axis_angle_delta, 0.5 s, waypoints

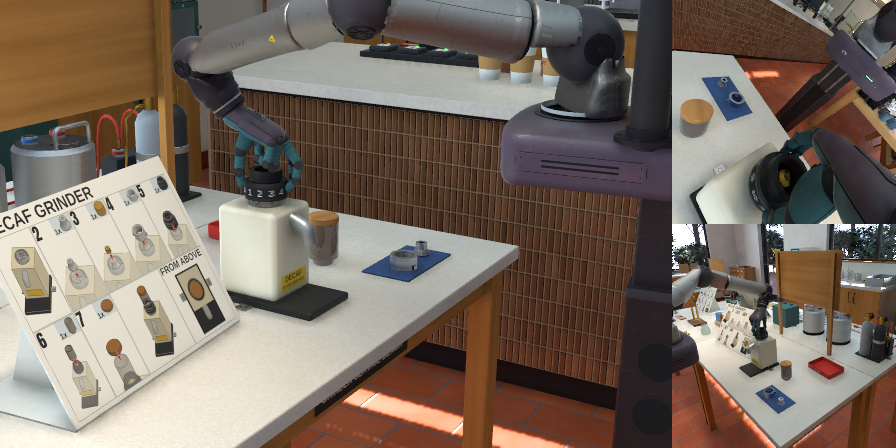R 569 74 208, 0 0 -100, -95 -30 0, 67, tips 14 6 124, 24 89 126, 6 88 125, -10 42 56, -22 41 51. Base. Camera -216 1616 675, 37 -88 -30, -92 -39 1

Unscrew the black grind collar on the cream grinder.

position: -0.1 0.0 0.1; rotation: -0.01 0.00 1.00 69.3; gripper: 5.2; thumb: 0.4 2.3 -0.2; index: -0.1 -1.0 0.0; middle: 0.1 -1.2 -0.1; ring: 0.0 0.1 -0.1; little: 0.1 -0.1 0.1
base: 0.0 0.0 0.0
